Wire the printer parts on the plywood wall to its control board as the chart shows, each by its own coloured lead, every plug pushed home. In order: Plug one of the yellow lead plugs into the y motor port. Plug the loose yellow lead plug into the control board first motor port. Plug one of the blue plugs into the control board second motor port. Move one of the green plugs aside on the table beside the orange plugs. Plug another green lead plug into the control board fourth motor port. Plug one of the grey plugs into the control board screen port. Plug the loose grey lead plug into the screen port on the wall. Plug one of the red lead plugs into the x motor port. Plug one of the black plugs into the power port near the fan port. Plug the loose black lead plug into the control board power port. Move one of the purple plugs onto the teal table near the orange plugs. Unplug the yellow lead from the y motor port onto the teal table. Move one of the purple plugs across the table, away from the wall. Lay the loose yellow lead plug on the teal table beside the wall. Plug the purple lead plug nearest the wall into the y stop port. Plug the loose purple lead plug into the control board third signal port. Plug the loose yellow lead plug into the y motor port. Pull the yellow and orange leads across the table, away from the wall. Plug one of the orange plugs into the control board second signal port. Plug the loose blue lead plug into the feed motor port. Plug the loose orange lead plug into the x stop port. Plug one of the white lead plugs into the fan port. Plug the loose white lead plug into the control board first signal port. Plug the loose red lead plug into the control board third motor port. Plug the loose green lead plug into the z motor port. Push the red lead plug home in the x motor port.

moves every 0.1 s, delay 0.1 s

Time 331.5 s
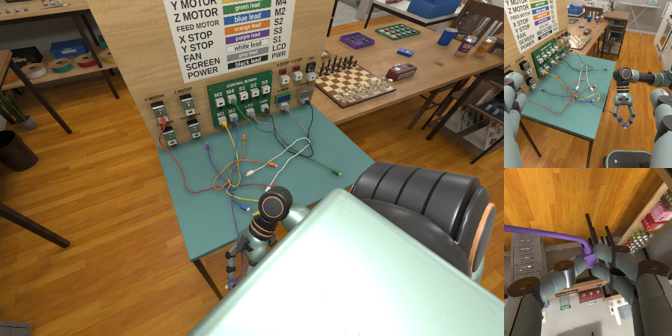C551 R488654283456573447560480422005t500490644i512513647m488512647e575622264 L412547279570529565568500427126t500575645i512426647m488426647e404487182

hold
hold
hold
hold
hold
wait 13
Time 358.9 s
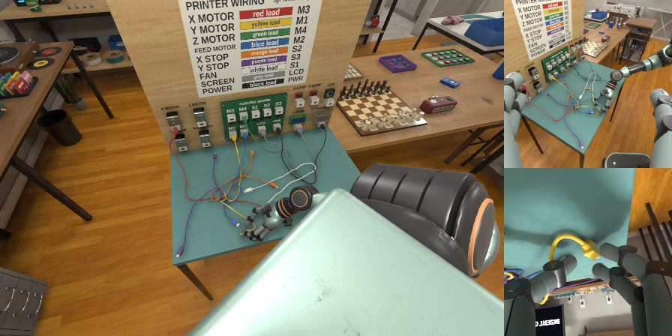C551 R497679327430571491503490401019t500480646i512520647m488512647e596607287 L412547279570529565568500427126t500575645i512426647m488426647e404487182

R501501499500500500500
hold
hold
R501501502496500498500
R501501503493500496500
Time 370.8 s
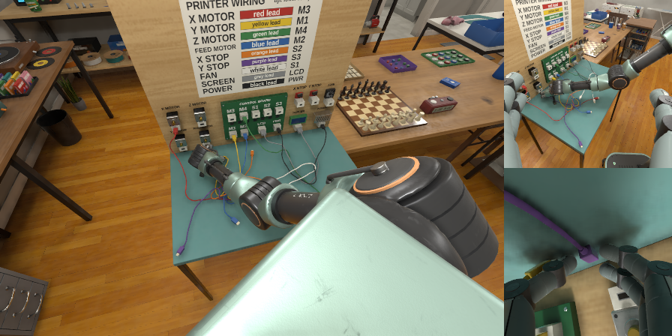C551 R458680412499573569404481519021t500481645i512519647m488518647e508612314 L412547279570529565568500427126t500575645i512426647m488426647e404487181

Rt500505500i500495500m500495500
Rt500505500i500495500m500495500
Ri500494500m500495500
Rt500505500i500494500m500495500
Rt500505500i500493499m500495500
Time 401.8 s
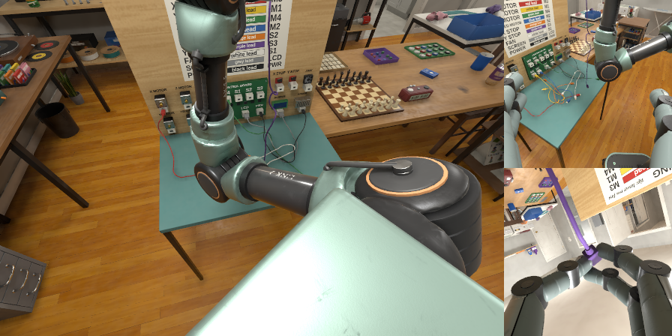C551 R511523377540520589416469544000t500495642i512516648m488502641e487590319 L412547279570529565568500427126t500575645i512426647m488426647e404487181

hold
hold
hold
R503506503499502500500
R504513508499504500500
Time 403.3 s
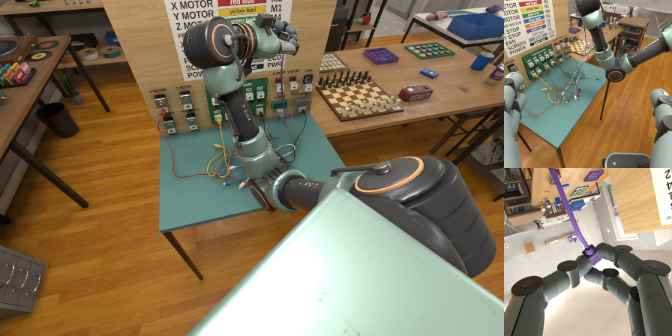C551 R523554390569521569435475572000t500495642i512516648m488502641e515609323 L412547279570529565568500427126t500575645i512426647m488426647e404488181

R516539510498507495500
R514540510498505495500
R511540511497503496500
R509540512496501498500
R505539513495498499500
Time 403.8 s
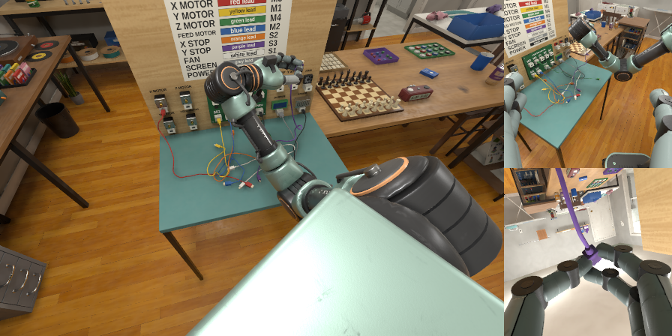C551 R531575396578516560442483580000t500495642i512516648m488502641e532616320 L412547279570529565568500427126t500575645i512426647m488426647e404487181

R502538513494496500500
R499535513495496502500
R498529512496496503500
R497522509496495503500
R497517507497496502500
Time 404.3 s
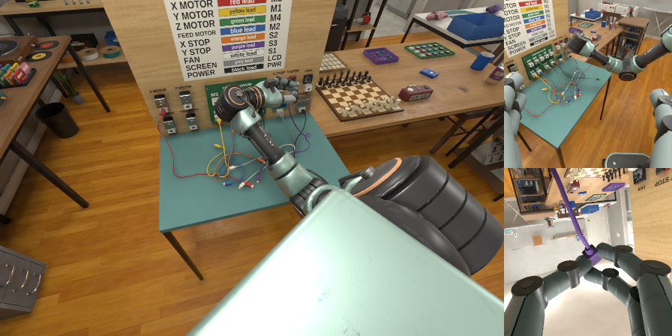C551 R532595403575521563438489578000t500495642i512516648m488502641e539618317 L412547279570529565568500427126t500575645i512426647m488426647e404487181

R498509504498497502500
hold
hold
hold
hold
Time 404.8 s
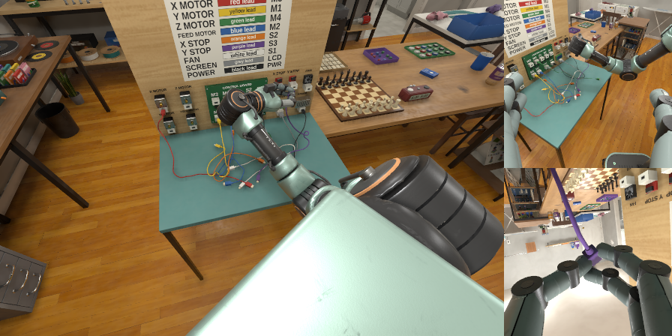C551 R531600405572525565435490575000t500495642i512516648m488502641e540619317 L412547279570529565568500427126t500575645i512426647m488426647e404487181

hold
R501499498
hold
hold
hold
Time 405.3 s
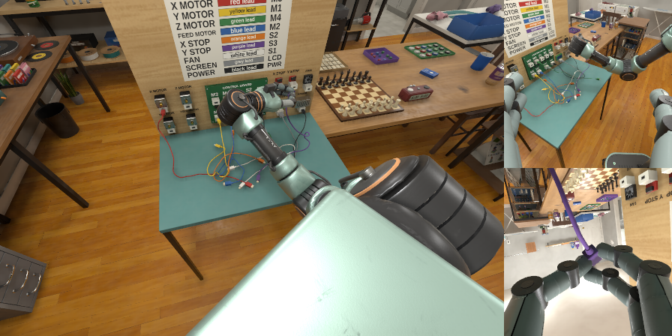C551 R531600405572525565435490575000t500495642i512516648m488502641e541619317 L412547279570529565568500427126t500575645i512426647m488426647e404487181

hold
hold
hold
hold
hold
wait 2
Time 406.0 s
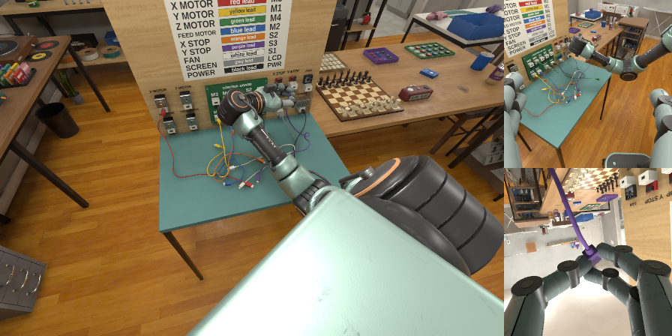C551 R531600405572526565435490575000t500495642i512516648m488502641e541619317 L412547279570529565568500427126t500575645i512426647m488426647e404487181

hold
B505497497
B515490490
B527482482
B538475475
B547470471
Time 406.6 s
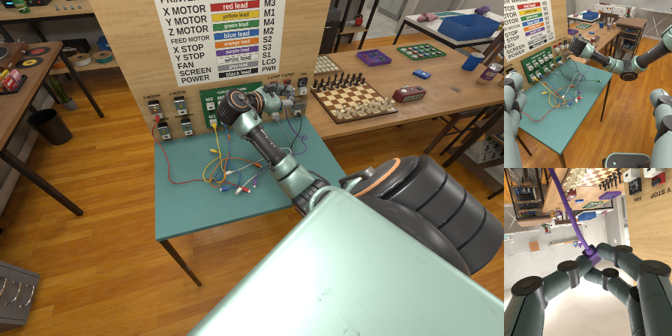C551 R530599406571525565435490575000t500495642i512516648m488502641e540619318 L412546279570529565568500427126t500575645i512426647m488426647e405488182

B552466467
B554464465
B551465466
B548467468
B541472472
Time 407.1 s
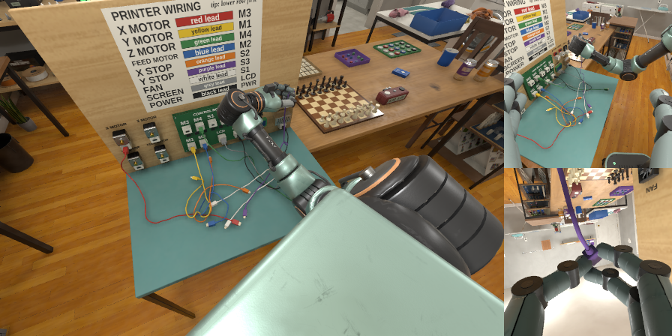C551 R531600405572526565435490575000t500495642i512516648m488502641e541619313 L412547279570529565568499427126t500575645i512426647m488426647e406487176

R502498498 B532479479
B522486486
B510494494
hold
hold
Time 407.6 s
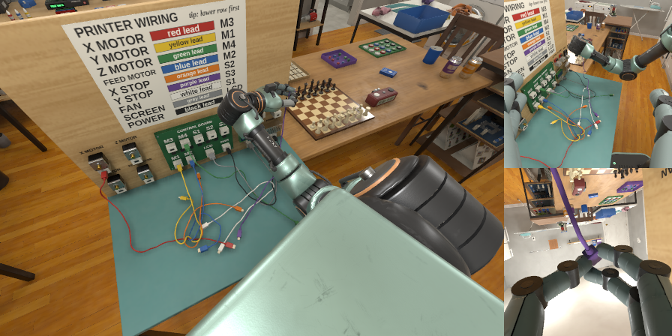C552 R531600404572526565435490575000t500495642i512516648m488502641e541619314 L412547278570529565568500427126t500575645i512426647m488426647e405487178

hold
hold
hold
hold
hold
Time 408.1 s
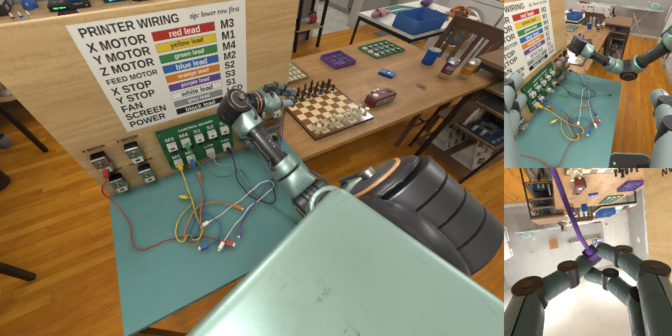C551 R531600405572526565435490575000t500495642i512516648m488502641e540619316 L412547279570529565568500427126t500575645i512426647m488426647e404487181

hold
hold
hold
hold
hold
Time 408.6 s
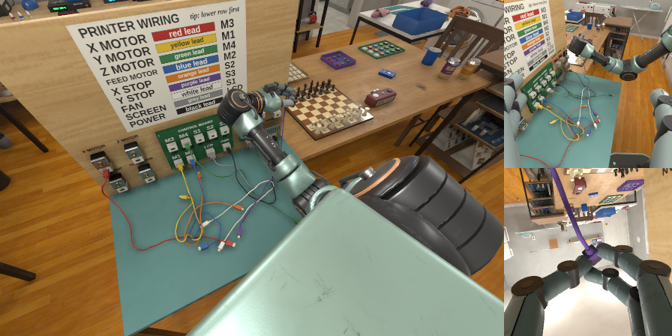C551 R531600405572525565435490575000t500495642i512516648m488502641e541619317 L412547279570529565568500427126t500575645i512426647m488426647e404488182

hold
L501496498
R501499498e500495497 L501492498e500493502
Re500491495 L501488498e499488503
R501500499e500488494 L501486499e499485503
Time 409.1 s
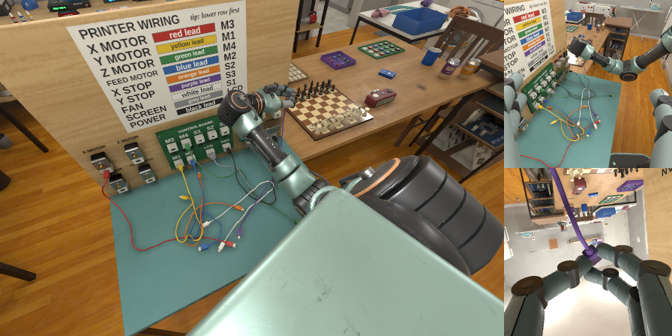C551 R531601405572525565435490575000t500495642i512516648m488502641e541620316 L412546279570529565568500427126t500575645i512426647m488426647e405488181

Re500488494 L501485499e499484503
Re500485493 L501482499e500481503
Re500484493 L501480499e499480503
Re500483493 L501478499e500479502
Re499483493 L501478499e500479502
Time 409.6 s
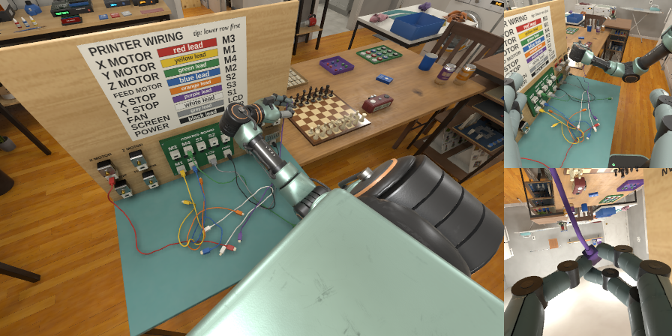C551 R531611405572525565435490575000t500495642i512516648m488502641e541622313 L412547279570529565568500427126t500575645i512426647m488426647e404489181

Re499482494 L501478499e500479502
Re499482494 L501479499e499479502
Re499484495 L501482499e499481502
Re498486496 L501484499e499484502
R501499499e498489497 L501486498e500487502
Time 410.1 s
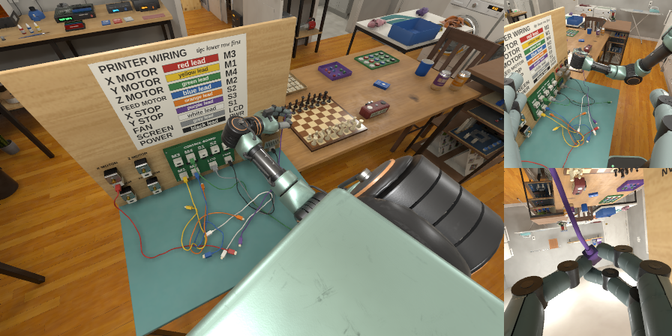C551 R531621405572525565435490575000t500495642i512516648m488502641e542623310 L412547279570529565568500427126t500575645i512426647m488426647e404488182

R501498499e499491498 L501489498e500490502
Re499494499 L501493499e500494502
hold
hold
R501499500500499501500
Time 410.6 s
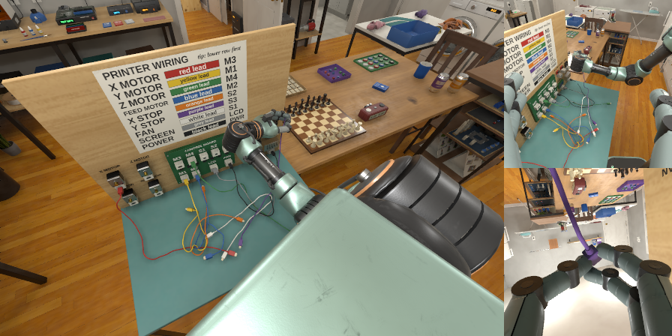C551 R531625405572525565435490575000t500495642i512516648m488502641e541623308 L412547279570529565568500427126t500575645i512426647m488426647e404487182

R502499505499493505500
R503502509499485510500
R503510510497477514500
R501519509495472517500
R498526506492469519500
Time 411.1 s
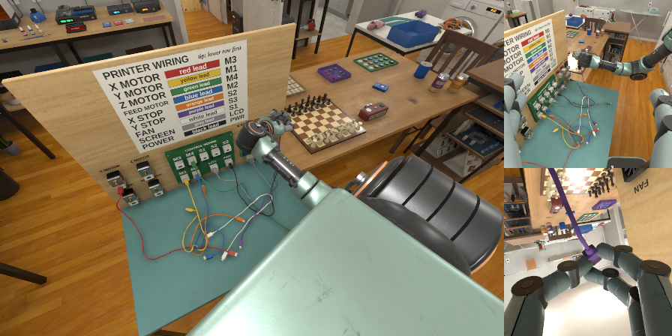C551 R531628409549537579420481558000t500495642i512516648m488502641e556622308 L412547279570529565568500427126t500575645i512426647m488426647e405487181

R495532501489468519500
R493536494487468518500
R493537489485468517500
R494536485484468515500
R495533483483469512500
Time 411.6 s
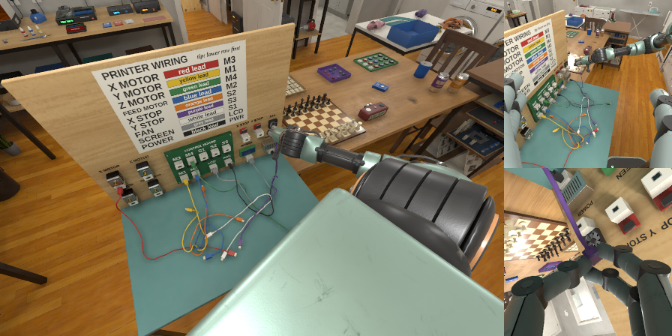C551 R525649407481562576409459510000t500495642i512516648m488502641e597589316 L412547279570529565568500427126t500575645i512426647m488426647e404487182

R497523488486476509500
R498514496490483506500
R499509503493488504500
R497506507494491503500
R493504514495493502500
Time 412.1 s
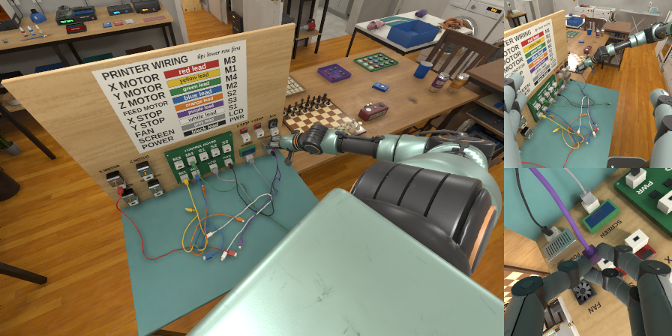C551 R523658405455570555413451492000t500495642i512516648m488502641e599582319 L412547279570529565568500427126t500575645i512426647m488426647e404487182

R488505521496494501500
R486505523498495501500
R487504521499497501500
R491502514
hold
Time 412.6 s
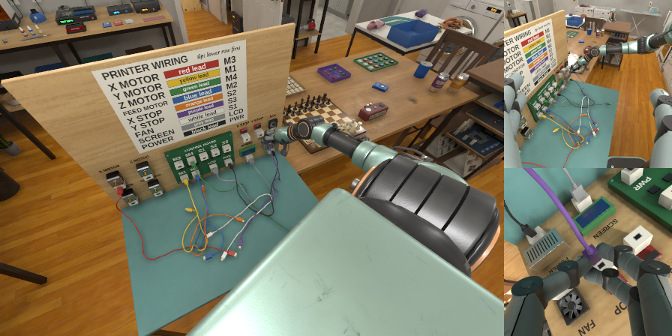C551 R517661415449572547416448488000t500495642i512516648m488502641e587597320 L412547279570529565568500427126t500575645i512426647m488426647e404487182

hold
hold
hold
R500499500
R499499503500499501500
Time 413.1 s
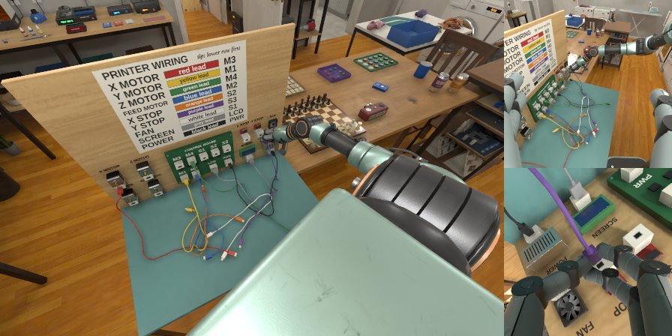C551 R517661416449572548415448488000t500495642i512516648m488502641e584599321 L412547279570529565568500427126t500575645i512426647m488426647e404487182

R498498505500497503500
R498498506500497504500
R498498505500498503500
R498498504
R498499504
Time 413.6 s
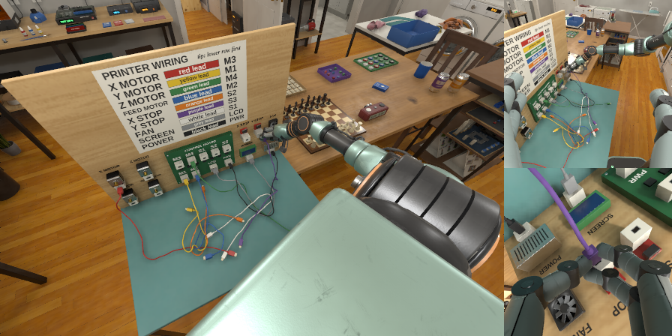C551 R516660419444569546418444485000t500495642i512516648m488502641e582600322 L412547279570529565568500427126t500575645i512426647m488426647e404487182

R498499504
R498499503
R498498504
R497499505
R496499506
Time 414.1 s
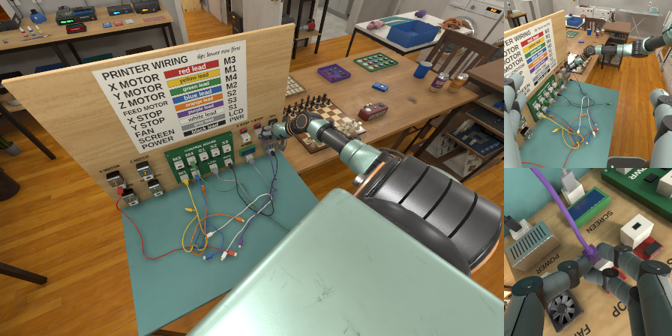C551 R515661421444570545418444485000t500496642i512516648m488502641e578601324 L412547279570529565568500427126t500575645i512426647m488426647e404487182

R496499508
R496500509
R496500509
R496500508
Rm500495498
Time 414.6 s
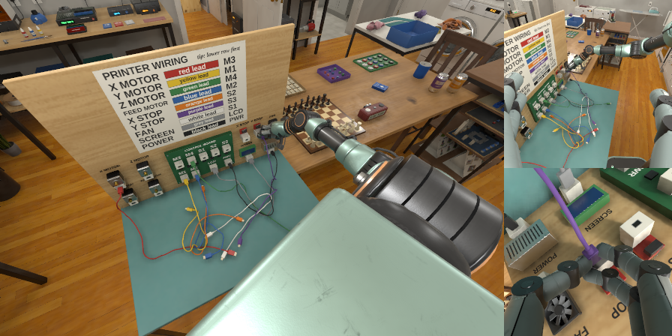C551 R514661423444570545418444485000t500496642i512516648m488501640e575602326 L412547279570529565568500427126t500575645i512426647m488426647e404487183

R499499503m500492497
R500499501m500489495
R500499500m500493497
Rm500496498
Rm500497498 L501499498
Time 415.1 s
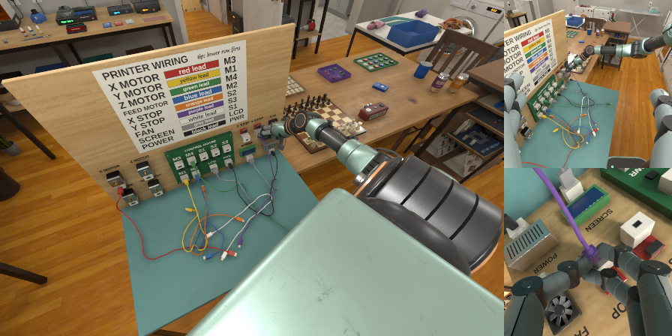C551 R514661422444570545418444485000t500496642i512516648m488500641e577602324 L412547279570529565568500427126t500575645i512426647m488426647e404487182

hold
Rt500505496i500491496m500497498
Rt500487499i500507500
Rt500490496i500510500
Rt500490496i500511500
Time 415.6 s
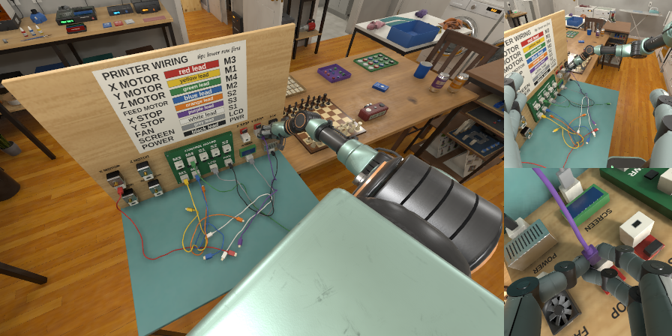C551 R514661422444569545418444485001t500491641i512519648m488499640e577602324 L412547279570529565568500427126t500575645i512426647m488426647e404487182

Rt500493501i500504501m500498500
Rt500497503i500497500
Rt500500504i500494501m500499500
R501499499t500502502i500495500
Rt500501502
